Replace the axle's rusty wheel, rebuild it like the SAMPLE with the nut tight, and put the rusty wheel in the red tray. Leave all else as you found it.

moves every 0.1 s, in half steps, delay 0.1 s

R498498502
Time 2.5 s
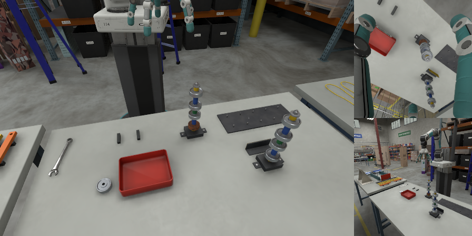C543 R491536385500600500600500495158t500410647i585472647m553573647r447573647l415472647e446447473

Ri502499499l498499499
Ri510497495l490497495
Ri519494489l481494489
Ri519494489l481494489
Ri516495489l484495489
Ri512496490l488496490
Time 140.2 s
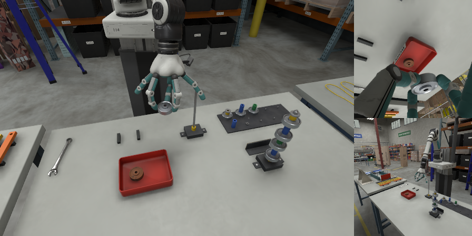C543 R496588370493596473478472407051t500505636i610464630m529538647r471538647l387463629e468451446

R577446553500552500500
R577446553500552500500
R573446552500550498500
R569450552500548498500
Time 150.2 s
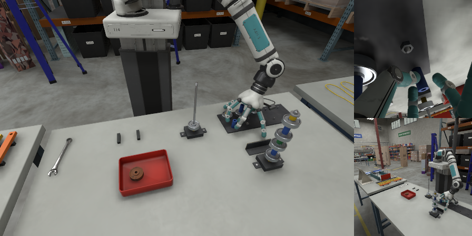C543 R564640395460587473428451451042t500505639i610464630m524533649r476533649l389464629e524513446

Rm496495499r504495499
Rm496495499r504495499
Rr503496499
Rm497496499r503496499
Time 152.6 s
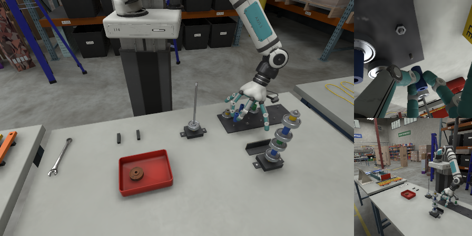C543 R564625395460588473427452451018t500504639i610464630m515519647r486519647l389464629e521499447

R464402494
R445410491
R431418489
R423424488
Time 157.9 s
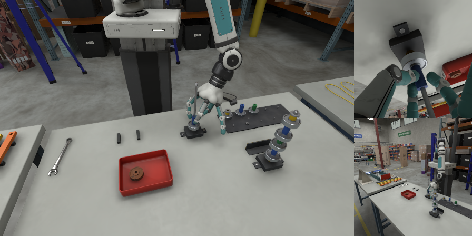C543 R520627387459587474428451450027t500502640i610464630m519526647r481525647l389464629e505484437

Rm502504500r498504500
Rm503504500r498504500
Rm503504500r498504500
R500496502m504505500r497505500
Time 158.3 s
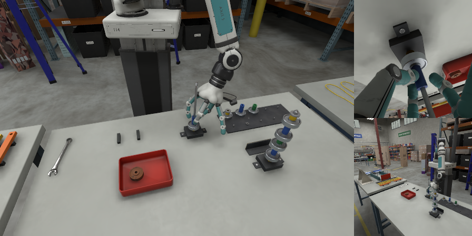C543 R520627387459587474428451450034t500502640i610464630m522530647r479529647l389464629e505484437

R502484502m504505500r497505500
R507470507m504505500r496505500
R525460520m504506500r496505500
R547458536m504506500r496505500
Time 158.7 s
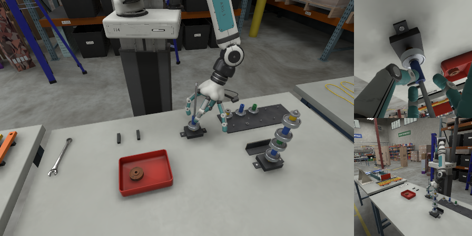C543 R522621389459587474428452450043t500502640i610464630m526536647r475534647l389464629e505480439

R568470543502500498500m504506500r496505500
R582486546503500496500m504506500r496505500
R590498543503500494500m504506500r496506500
R592504543503500492500m504505500r496506500
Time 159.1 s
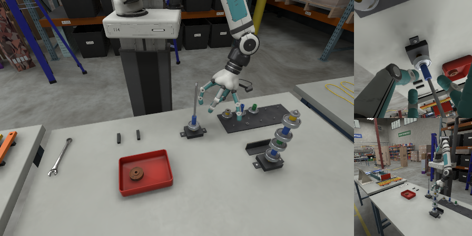C543 R540618398461589476427454449053t500502640i610464630m531543647r471540647l389464629e511481446

R595508542505500493500m504505500r496505500
R595508542506500491500m504505499r496505499
R593508541504500490500m503504499r496505499
R593508541504500490500r497505499
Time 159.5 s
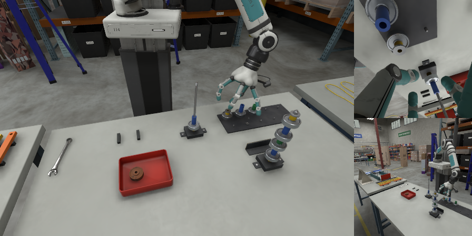C543 R561620407466592478425460448063t500502640i610464630m535548647r466546647l389464629e518489452

R592508543503500492500
R593506541503500492500
R593506541506500491500r499501500
R591508541506500491500
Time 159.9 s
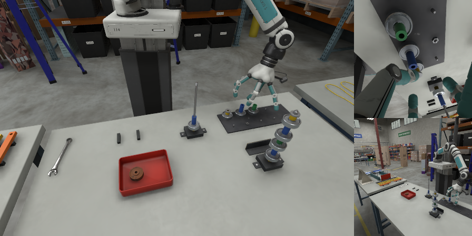C543 R582622416471594481422466447066t500502640i610464630m536549647r465549646l389464629e525500456

R577512535503500492500
R559518526503500494500
R532538515503500494500
R511560506501500494500
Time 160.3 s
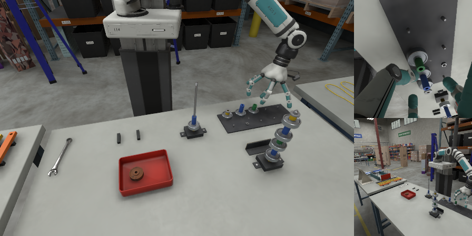C543 R596627422475595484421470446066t500502640i610464630m536549647r464549647l389464629e529513459

R498566500
R494558497
R492544497
R492528499
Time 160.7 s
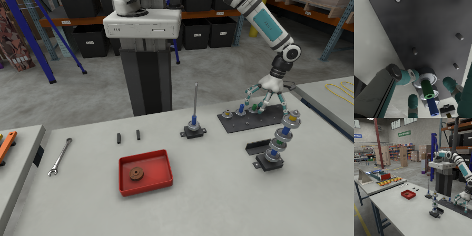C543 R596640422476596484421471446066t500502640i610464630m536549647r464549647l389464629e530523459

R494512499
hold
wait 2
Rt500505497m495493500r505493500
hold
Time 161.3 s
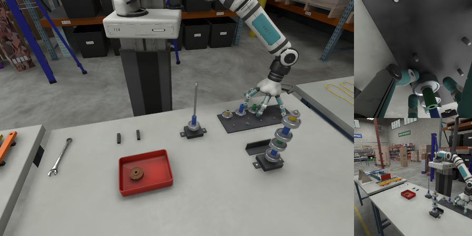C543 R595642422476596484421471446066t500502640i610464630m536549647r464549647l389464629e530524458

Rt500504497
Rm496494500r504494500
Rm496495500r504495500
Rm496495500r504495500
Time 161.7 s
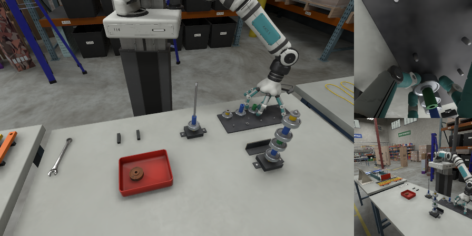C543 R595642422476596484421471446057t500506637i610464630m531542647r469542647l389464629e530524458

Rm496495500r504495500
Rm495495500r505495500
Rm494496499r506496499
Rt500499502m492496499r508496499
Rt500497503m491496498r509496498
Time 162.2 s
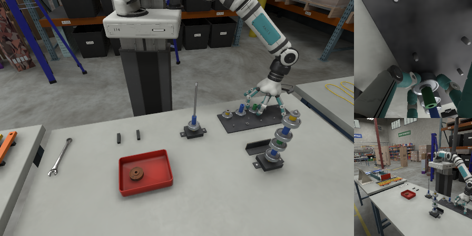C543 R595642421476596484421471446052t500506637i610464630m529538647r471538647l389464629e530524458

Rt500497503m490497498r510497498
R498496502
R498486502
R500468502
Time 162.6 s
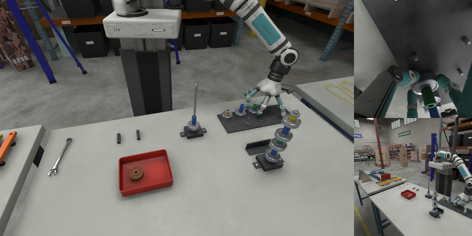C543 R595641422476596484421471446049t500503640i610464630m529537647r471537647l389464629e530523458

R498440500
R492418499
R471412489
R449418479
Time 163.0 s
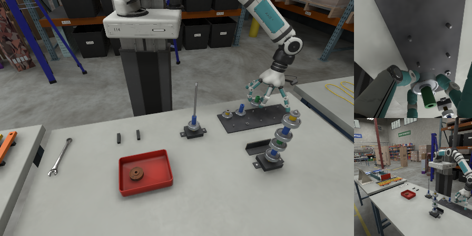C543 R593626421477596484421471446049t500503640i610464630m529537647r471537647l389464629e528507458

R432426471
R422432467
R420436467
R420438467
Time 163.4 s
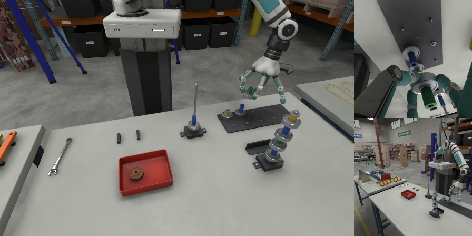C543 R577611413477596484421472446049t500503640i610464630m529537647r471537647l389464629e518486455

R420438467
R421436465
R421436465
R420436467
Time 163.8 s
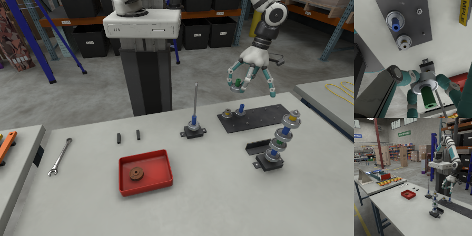C543 R560598406477596484421472446049t500503640i610464630m529537647r471537647l389464629e506471453

R420436467
R420436467
R420438467
R420438467
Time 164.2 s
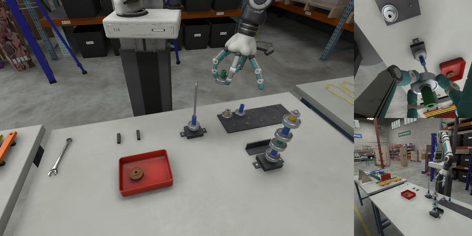C543 R543585398477596484421472446049t500503640i610464630m529537647r471537647l389464629e492459453

R420438467
R424440469
R435458473
R451480480
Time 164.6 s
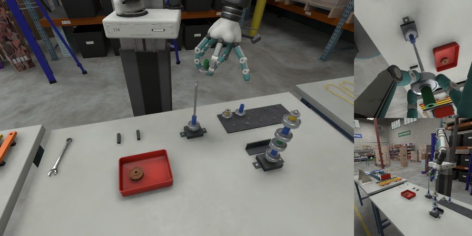C543 R527573391477596484421472446049t500503640i610464630m529537647r471537647l389464629e480451455

R471504489
R487518496
R494514499
R498502502500500500500
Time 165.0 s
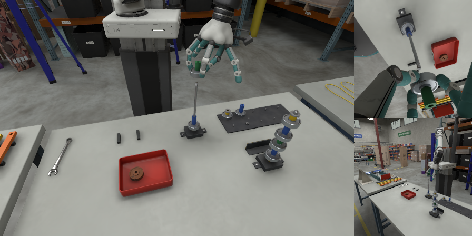C543 R523575389476596484421471446049t500503640i610464630m529537647r471537647l389464629e480452454

hold
hold
R498512502
R498524502
R500528502
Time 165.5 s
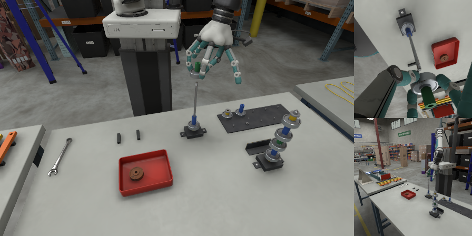C543 R523577389476596484421472446049t500503640i610464630m529537647r471537647l389464629e481453453

R500524502498500502500
R498520502
R497518504
R497514504
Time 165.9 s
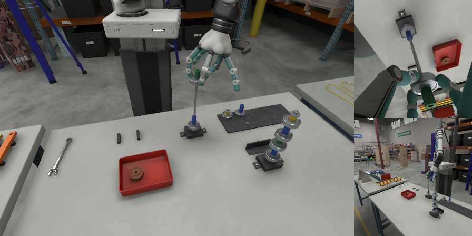C543 R523583389476596483421471446049t500503640i610464630m529537647r471537647l389464629e483455451

R498510502
R498506502
hold
hold
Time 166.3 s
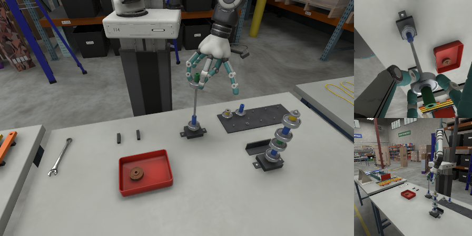C543 R523585389476596483421471446049t500503640i610464630m529537647r471537647l389464629e484455451

hold
R500504502
R500512502
R500518502
R497520504
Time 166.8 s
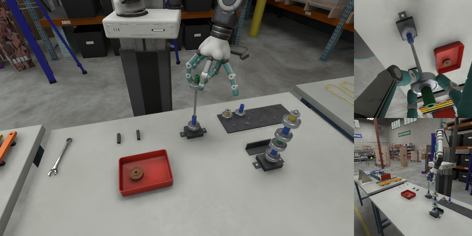C543 R523588389476596483421471446049t500503640i610464630m529537647r471537647l389464629e485457449

R497530504
R498542502
R498558500
R498572502t500503497m492498499
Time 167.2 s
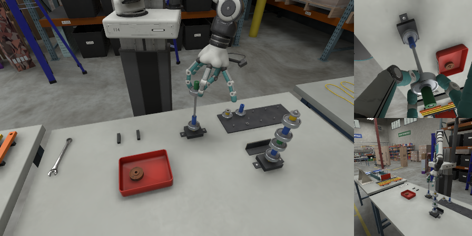C543 R523596389476596483421470446049t500503640i610464630m529537647r471537647l389464629e489461446

R497578504
R498576502r508498499
R498564502
R498550502
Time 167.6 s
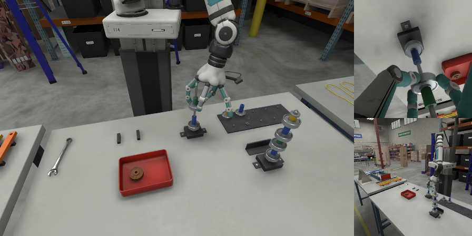C543 R523613389475596484421470446050t500505638i610464630m529537647r471537647l389464629e496471439

R498532502
R498518502
R498506502
hold
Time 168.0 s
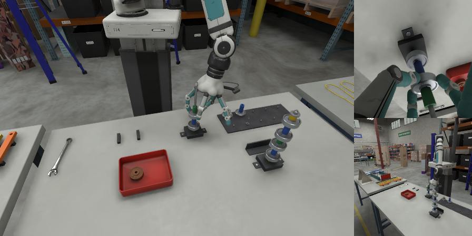C543 R523620389476596483421470446050t500505638i610464630m529537647r471537647l389464629e498474438

R498498502500500498500
hold
hold
Rt500496503m505507501r495507501
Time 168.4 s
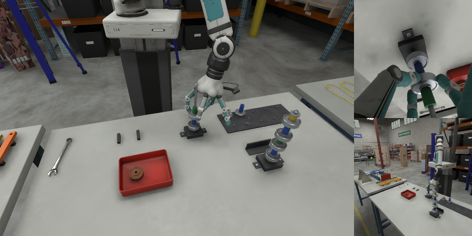C543 R523620389476596484421471446050t500505638i610464630m529537647r471537647l389464629e497474437

Rt500494505
Rt500492505m505507501r495507501
Rt500498501m505507500r496507500
Rt500503498
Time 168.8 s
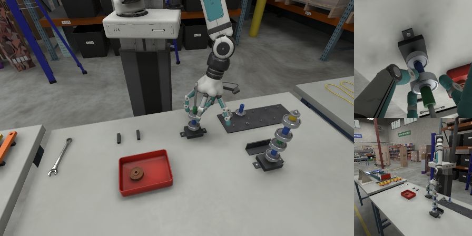C543 R523620389476596484421471446058t500499643i610464630m534544648r467544648l389464629e497474437

Rt500505496m502505499r498505499
hold
hold
hold
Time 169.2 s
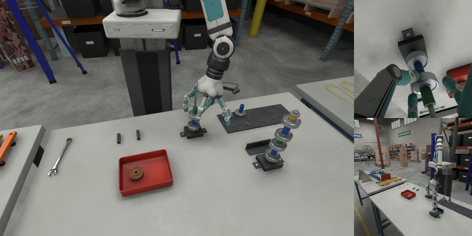C543 R523620389476596484421471446067t500503639i610464630m536549647r464549647l389464629e497474437

R503482505
R509468509
R527458523
R549458536
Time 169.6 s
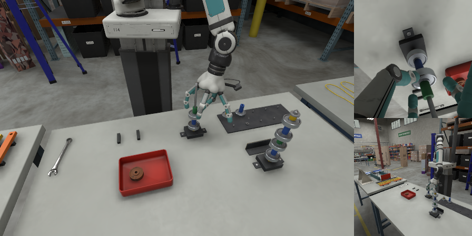C543 R526614391476596483421471446068t500503639i610464630m536549647r464549647l389464629e497471441

R572476544
R583498548
R590516547
R592524547
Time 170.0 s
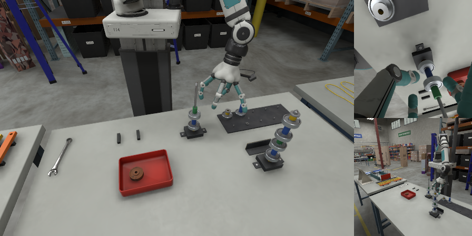C543 R544613401476596483421471446068t500503639i610464630m536549647r464549647l389464629e505474447

R594526548
R594524546
R594524546
R590524545
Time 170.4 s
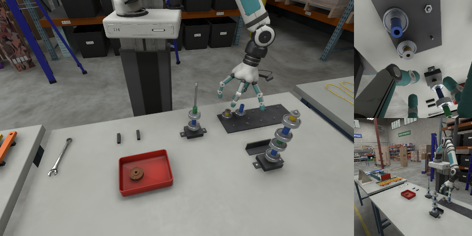C543 R565619411476596483421471446068t500503639i610464630m536549647r464549647l389464629e516485452

R582524542
R569528536
R543546523
R517564509502500498500
